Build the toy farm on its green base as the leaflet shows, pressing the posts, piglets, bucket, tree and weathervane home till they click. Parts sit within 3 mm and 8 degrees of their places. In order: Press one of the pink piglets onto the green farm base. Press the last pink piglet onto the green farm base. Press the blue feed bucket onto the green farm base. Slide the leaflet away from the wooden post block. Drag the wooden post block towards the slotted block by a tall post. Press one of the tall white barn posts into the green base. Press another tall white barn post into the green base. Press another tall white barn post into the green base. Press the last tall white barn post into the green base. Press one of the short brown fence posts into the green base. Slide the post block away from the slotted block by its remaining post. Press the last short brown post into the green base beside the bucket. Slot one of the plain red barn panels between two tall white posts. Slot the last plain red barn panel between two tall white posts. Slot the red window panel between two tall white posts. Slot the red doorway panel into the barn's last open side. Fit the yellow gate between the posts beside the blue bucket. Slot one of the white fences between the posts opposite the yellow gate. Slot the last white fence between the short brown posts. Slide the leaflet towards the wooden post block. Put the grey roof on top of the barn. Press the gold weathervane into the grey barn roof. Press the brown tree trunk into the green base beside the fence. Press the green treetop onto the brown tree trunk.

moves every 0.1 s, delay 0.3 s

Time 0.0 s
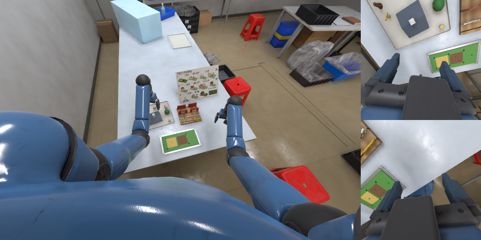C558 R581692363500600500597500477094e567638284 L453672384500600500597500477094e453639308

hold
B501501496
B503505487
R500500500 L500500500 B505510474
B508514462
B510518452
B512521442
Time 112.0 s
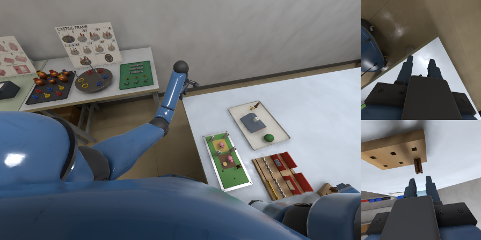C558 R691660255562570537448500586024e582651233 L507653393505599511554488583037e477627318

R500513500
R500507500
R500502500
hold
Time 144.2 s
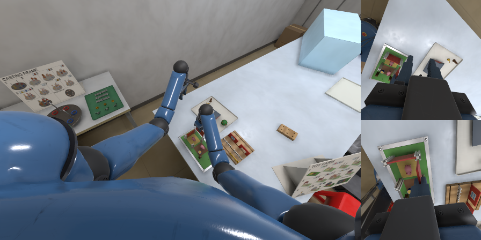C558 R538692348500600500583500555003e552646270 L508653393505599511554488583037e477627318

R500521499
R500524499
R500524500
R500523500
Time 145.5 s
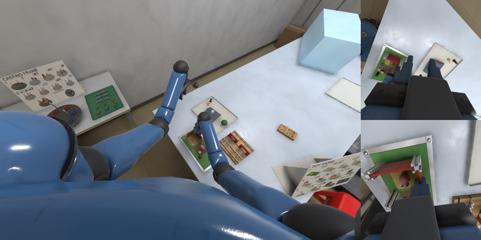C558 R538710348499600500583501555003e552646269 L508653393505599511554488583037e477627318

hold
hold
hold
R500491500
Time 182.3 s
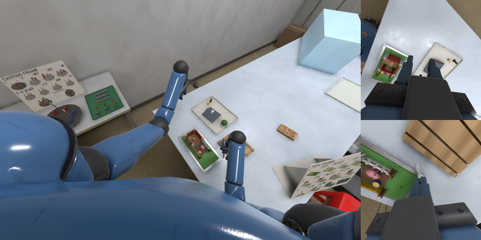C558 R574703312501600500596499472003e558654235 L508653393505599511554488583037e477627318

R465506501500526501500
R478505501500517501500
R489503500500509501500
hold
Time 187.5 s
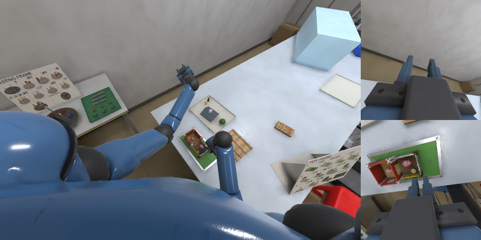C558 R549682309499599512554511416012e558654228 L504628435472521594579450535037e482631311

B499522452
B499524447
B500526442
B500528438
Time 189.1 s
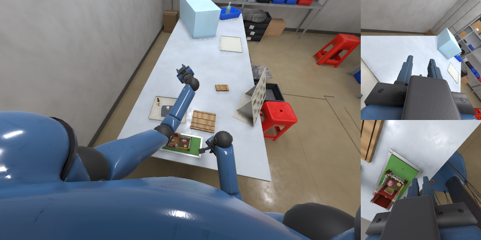C558 R549682309499599512554511416012e559654228 L505628435472521594579450535037e483631311

B500536419
B500536421
B500535423
B500534425
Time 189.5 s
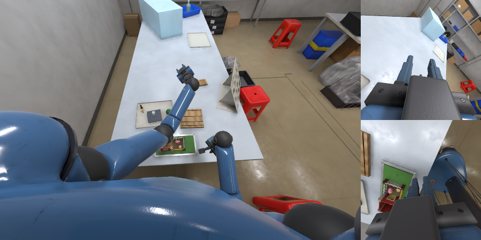C558 R549681309499599512554511416012e559654228 L505628435472521594579450535037e483631311

B500532428
B500531432
B499529435
B499528439
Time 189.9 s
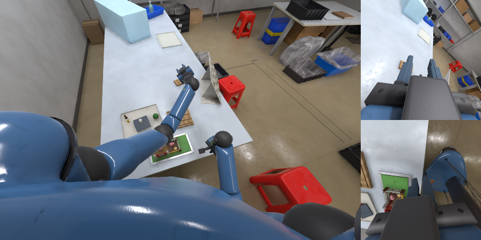C558 R549682309499599512554511416012e559654228 L505628435472521594579450535037e483631311

B500526444
B500523448
B499521453
B499519458
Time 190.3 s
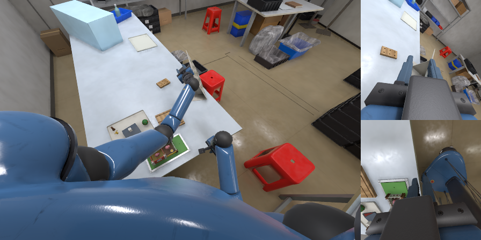C558 R549682309499599512554511416012e559654228 L505628435472521594579450535037e483631311

B499516464
B500514469
B500512475
B499509481
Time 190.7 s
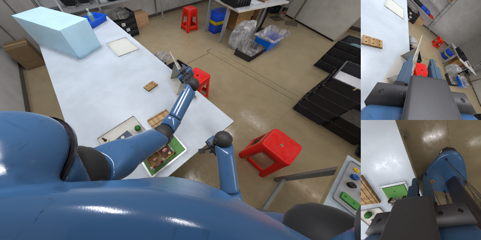C558 R549682308499599512554511416012e559654228 L505628435472521594579450535037e483631311

B499506487
B500503492
hold
hold
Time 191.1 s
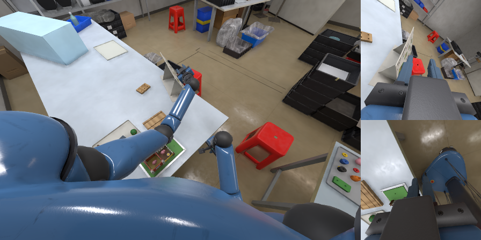C558 R549682308499599512554510416012e559654228 L505628435472521594579450535037e483631311

hold
hold
hold
R500501500 L499501500
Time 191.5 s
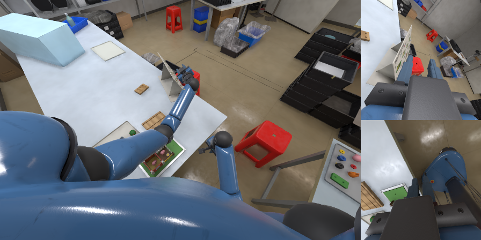C558 R549682309499599512554511416012e559654228 L504628435472521594579450535037e482631311

R500504500e500505500 L500504500e500505500
R500510499e500511500 L501510500e500511500
R500515500e500517500 L501515500e500517500
R500520500e500520500 L500520500e500520500
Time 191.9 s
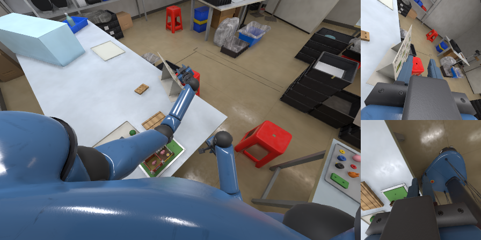C558 R549682309499599512554511416012e559654228 L505629435472521594579450535037e483631311

R500524500e500521499 L499524500e500522499
R500525500e500521498 L499525500e499522499
R500524500e500520499 L500523499e500521499
R500521499e500520499 L500521499e500520500
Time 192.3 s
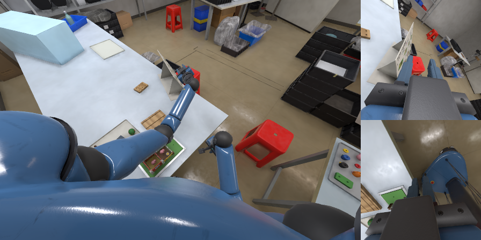C558 R549682309499599512554511416012e559654228 L505629435472521594579450535037e482631311

R500520499e500520500 L500520500e500520500
R500519500e500520501 L500518500e500520500
R500519500e500520501 L500518500e500520500
R500519500e500520500 L500520500e500520500
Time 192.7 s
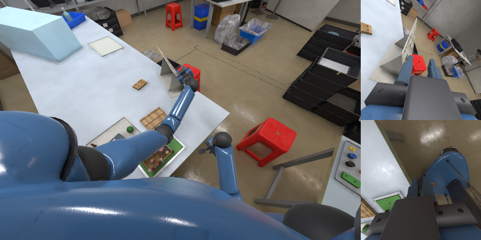C558 R549683308499599512554510416012e559654227 L504630435472521594579450535037e482631311

R500520500e500520500 L500520500e500520500
R500520500e500520500 L500519500e500520500
R500519500e500520500 L500519500e500520500
R500518500e500520501 L500518500e500520500
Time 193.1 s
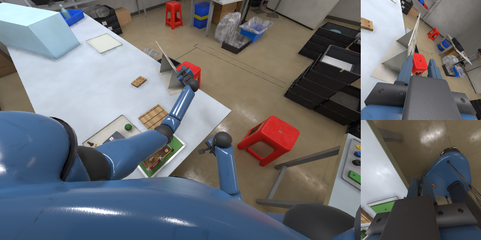C558 R549683308499599512554511416012e559654227 L504630435472521594579450535037e482631311

R500520500e500520500 L500520499e500520500
R500519500e500520500 L500519499e500520500
R500519499e500520500 L500520500e500520500
R500518500e500520500 L500518500e500520501
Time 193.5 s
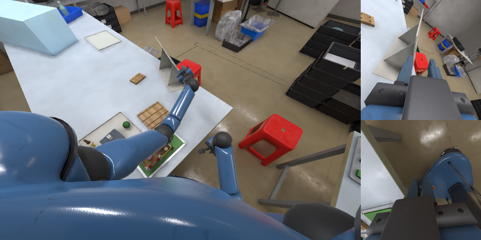C558 R549683309499599512554511416012e559654228 L504630435472521594579450535037e482631311

R500515500e500520502 L500514500e500519501
R500509500e500515502 L500508500e501514501
hold
hold
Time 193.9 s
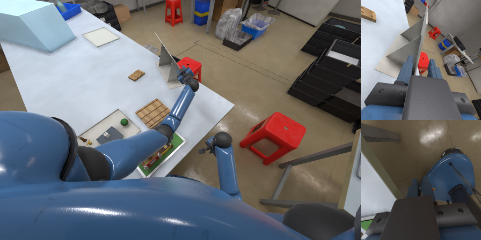C558 R549683309499599512554511416012e559654228 L504630435472521594579450535037e482631311

hold
hold
hold
L499503509
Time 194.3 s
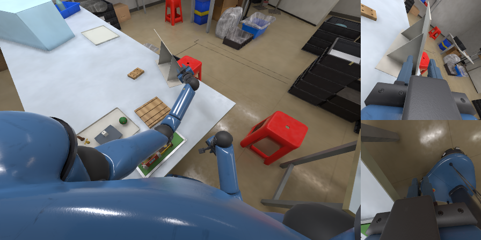C558 R549681309499599512554511416012e559654228 L504628435472521594579450535037e483631311

L497505518
L495505524500501500500
L495506527
L494506526
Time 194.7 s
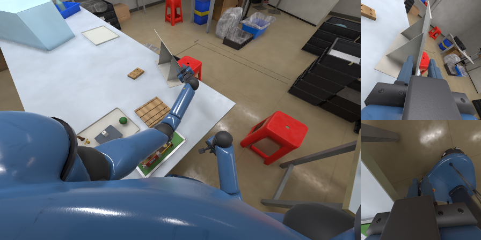C558 R549681309499599512554511416012e559654228 L504629438472521594579450535037e483630312

L493506524
L494505521
L495503517
L497501509
